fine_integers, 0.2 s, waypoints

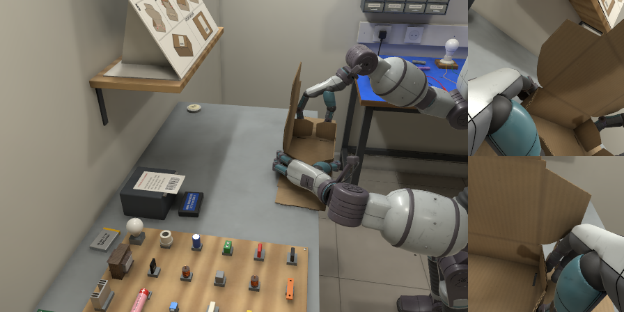R 556 -132 849, 6 40 -92, 97 -23 -4, 49, tips 14 24 153, 28 98 155, 6 88 154. L 574 81 844, -11 -96 -24, -99 11 2, 119, tips 19 23 146, 29 -142 147, 5 -138 150. Base. Camera 625 1035 1467, 14 -82 -55, -99 -17 -1
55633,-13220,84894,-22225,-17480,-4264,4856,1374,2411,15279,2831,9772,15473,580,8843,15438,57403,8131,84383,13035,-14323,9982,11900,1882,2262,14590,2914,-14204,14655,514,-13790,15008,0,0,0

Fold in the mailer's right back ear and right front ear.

55653,-11535,84606,-21859,-17720,-4192,3440,2151,2594,15295,3012,9291,15459,579,9021,15441,57177,7290,84407,12959,-14394,9973,11900,2097,1160,14990,2994,-13041,15145,589,-13222,15133,0,3,1
